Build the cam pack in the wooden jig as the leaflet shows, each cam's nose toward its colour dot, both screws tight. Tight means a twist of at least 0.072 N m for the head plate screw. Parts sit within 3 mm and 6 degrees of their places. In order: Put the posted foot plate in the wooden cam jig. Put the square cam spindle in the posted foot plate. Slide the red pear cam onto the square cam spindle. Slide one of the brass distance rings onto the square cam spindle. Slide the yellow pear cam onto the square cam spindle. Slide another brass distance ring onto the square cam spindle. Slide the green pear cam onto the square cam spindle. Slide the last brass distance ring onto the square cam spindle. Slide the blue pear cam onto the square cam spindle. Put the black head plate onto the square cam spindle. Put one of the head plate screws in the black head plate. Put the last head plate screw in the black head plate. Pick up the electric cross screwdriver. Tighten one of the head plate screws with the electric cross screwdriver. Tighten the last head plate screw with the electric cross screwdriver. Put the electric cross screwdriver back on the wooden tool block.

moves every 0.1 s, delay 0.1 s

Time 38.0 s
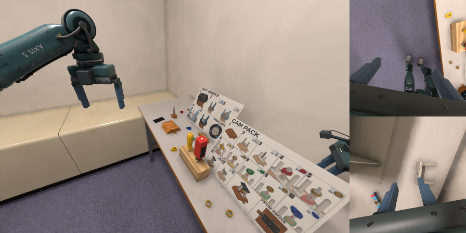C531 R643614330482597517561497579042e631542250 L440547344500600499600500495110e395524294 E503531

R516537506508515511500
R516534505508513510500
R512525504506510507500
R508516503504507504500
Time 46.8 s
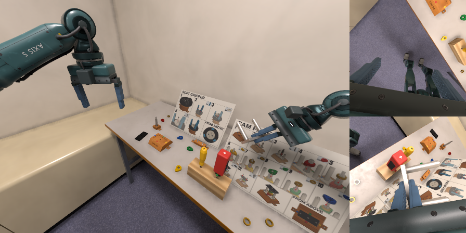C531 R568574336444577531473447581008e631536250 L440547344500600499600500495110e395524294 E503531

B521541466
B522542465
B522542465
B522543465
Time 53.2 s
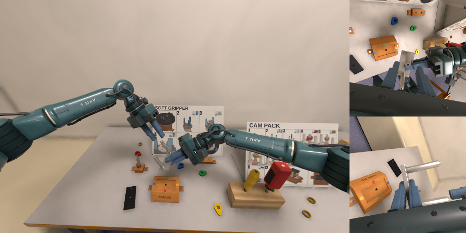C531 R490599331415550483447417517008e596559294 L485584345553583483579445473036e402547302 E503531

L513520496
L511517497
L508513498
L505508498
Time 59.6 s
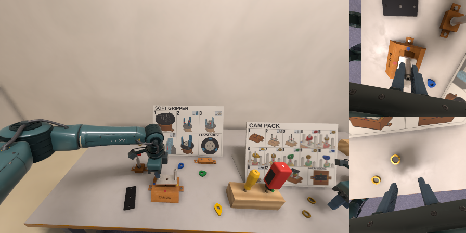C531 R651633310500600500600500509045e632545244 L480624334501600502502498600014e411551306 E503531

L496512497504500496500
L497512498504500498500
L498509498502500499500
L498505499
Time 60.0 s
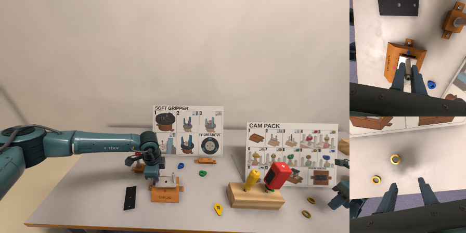C531 R651633310500600500600500509045e632545244 L479629333505600507503493600014e408553304 E503531

L498503499
L499501499499500500500
L499501499498500501500
L500501500496500503500
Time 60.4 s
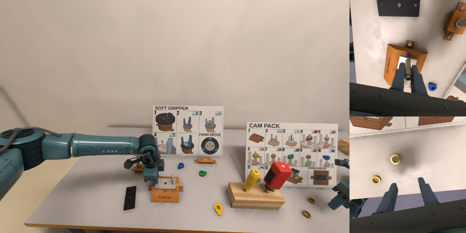C531 R651633310500600500600500509045e632545244 L478630332506600506503493600014e408553304 E503531

L500502501495500504500
L500502501495500503500
L500502501497500502500
L501502501
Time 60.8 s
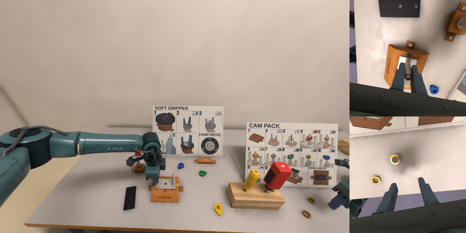C531 R651633310500600500600500509045e632545244 L479630333502600500503500600014e411554306 E503531

L500501501499500501500
hold
L500501500
hold
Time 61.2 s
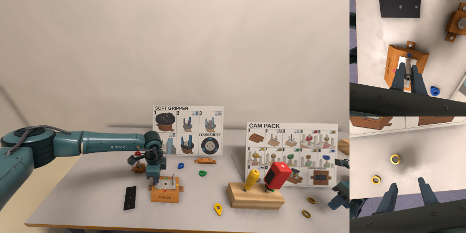C531 R651633310500600500600500509045e632545244 L479631333500600499503501600014e412554306 E503531

hold
L500501500500500500514
L500501500500500500509
hold
hold
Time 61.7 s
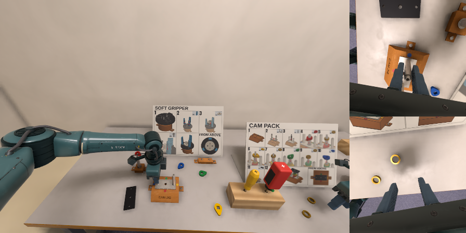C531 R651633310500600500600500509045e632545244 L479631333500600499503501600023e412554306 E503531

L500496500
L500490500
L499479501
L498466503
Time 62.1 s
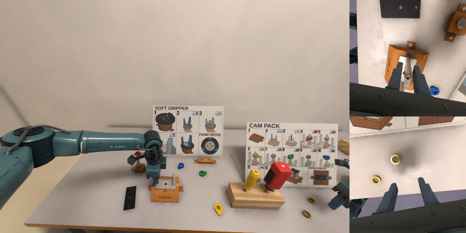C531 R651633310500600500600500509045e632545244 L479627333500600499503501600023e412552306 E503531

L492459509
L483461518
L472470528500500500509
L463482537
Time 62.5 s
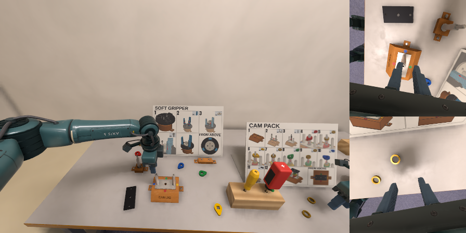C531 R651633310500600500600500509045e632545244 L474613338500600499503501600023e407545304 E503531

L459495541
L460505541
L467511534501500501500
L477512523
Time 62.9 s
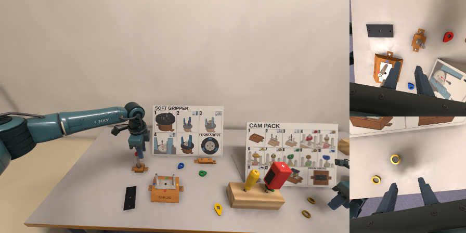C531 R651633310500600500600500509045e632545244 L458611355501600499503501600032e405545303 E503531

L488510512
L495505505
hold
hold
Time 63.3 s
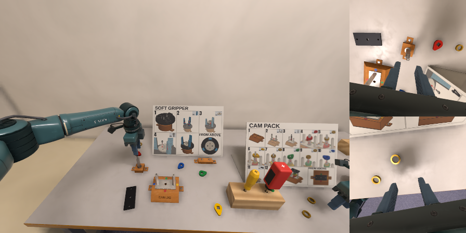C531 R651633310500600500600500509045e632545244 L453614360500600500503500600032e405547303 E503531

L499506500
L496513499
L495522499499501500500
L496527499
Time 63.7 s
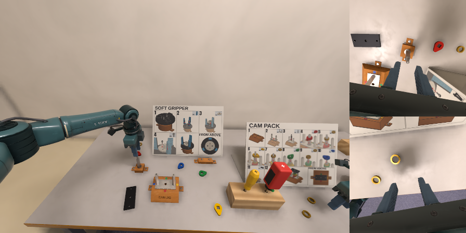C531 R651633310500600500600500509045e632545244 L452619359500600500503500600032e405549303 E503531

L499530500
L500529500e505511501
L500523500e505506502
L500518500e503507500
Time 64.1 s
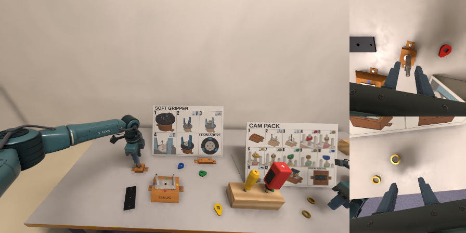C531 R651633310500600500600500509045e632545244 L451631359500600499504501600032e407553303 E503531

L500512500e502506500
L500507500
hold
hold
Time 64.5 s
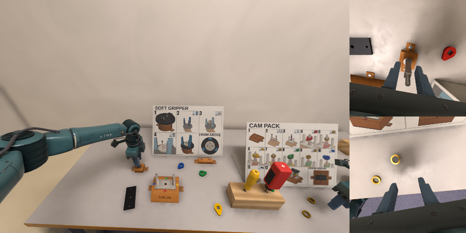C531 R651633310500600500600500509045e632545244 L451634359500600499504501600032e407555304 E503531

L500500500500500500468
hold
hold
hold
hold
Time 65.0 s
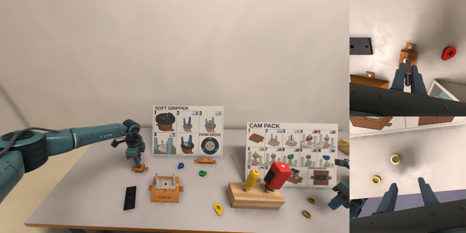C531 R651633310500600500600500509045e632545244 L451634359500600499504501600012e408555304 E503531

hold
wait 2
L500497500
L500492500
L500484500
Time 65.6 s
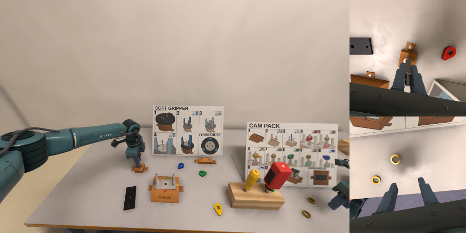C531 R651633310500600500600500509045e632545244 L451633359500600499504501600011e407554303 E503531

L501477500
L504469497
L508461494
L513452490
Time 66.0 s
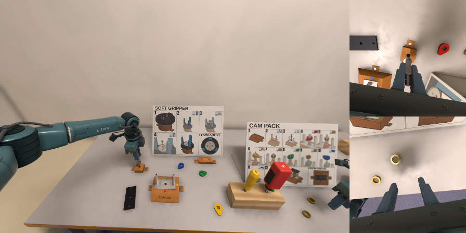C531 R651633310500600500600500509045e632545244 L453621358500600500504500600011e405549303 E503531

L518446487500500500500
L523446484
L527451480
L534465475
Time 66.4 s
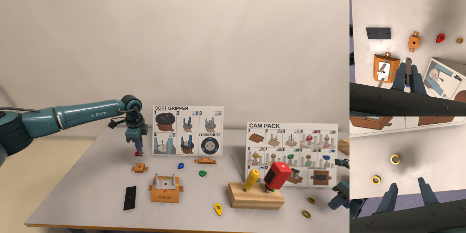C531 R651633310500600500600500509045e632545244 L462599352500600500504500600011e405539303 E503531

L542479470
L548492466e520493509
L548501466e524495510
L539516472500500499500
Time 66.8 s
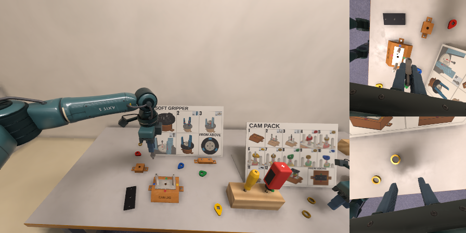C531 R651633310500600500600500509045e632545244 L480594338500600500504500600011e413536307 E503531

L529530479
L515545489
L506552497
L501544500
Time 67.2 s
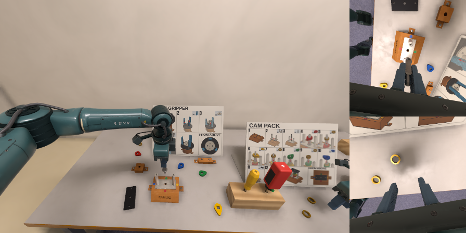C531 R651633310500600500600500509045e632545244 L488611333500600500504500600011e418544309 E503531

L500529500
L500513500
hold
L500500501
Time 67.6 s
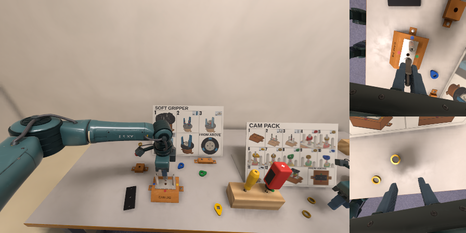C531 R651633310500600500600500509045e632545244 L488618333501600500504500600011e418548309 E503531

hold
hold
L500503500
L499507500
L499512500500499501500
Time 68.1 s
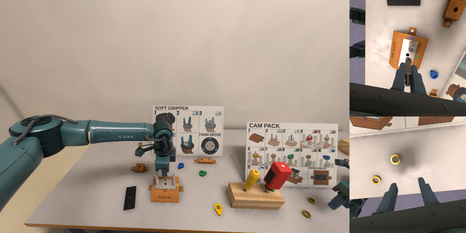C531 R651633310500600500600500509045e632545244 L488620333500600500504500600011e419548309 E503531

L499514500
L500514500
L500512500
L500511500
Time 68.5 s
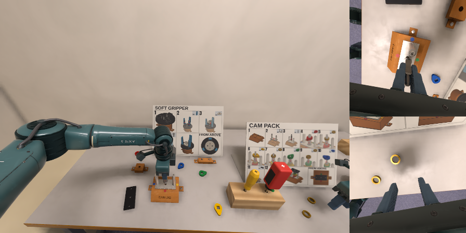C531 R651633310500600500600500509045e632545244 L488626333500600500503500600011e420551309 E503531

L500511500
L500509500
L500506500
L500503500
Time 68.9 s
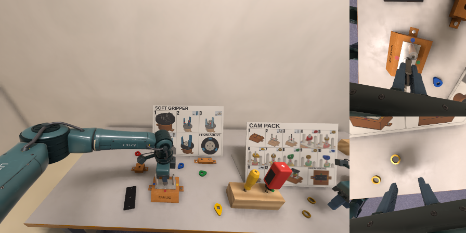C531 R651633310500600500600500509045e632545244 L488629333500600500503500600011e420553309 E503531

hold
hold
L500500500499500500514
L500500500499500500510
hold
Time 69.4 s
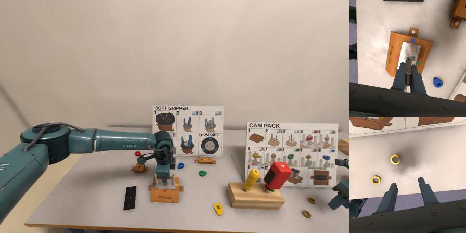C531 R651633310500600500600500509045e632545244 L488630333500600499503501600018e420554309 E503531

hold
L500499500
L500494500
L500487500
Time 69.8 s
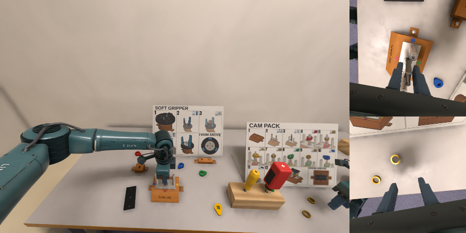C531 R651633310500600500600500509045e632545244 L488629333500600499503501600021e420553309 E503531

L499476500
L497468500501498500500
L487468503501493500500
L475475504500486500540
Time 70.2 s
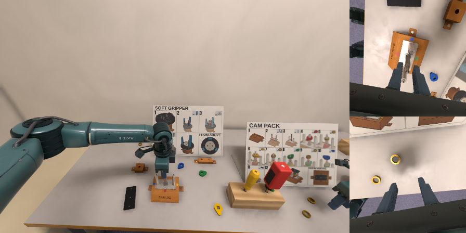C531 R651633310500600500600500509045e632545244 L486617333500600500499500600021e417547308 E503531

L459485507500478500500e466487487
L448494509500471500500
L442499510499468500500
L440500510499467500500
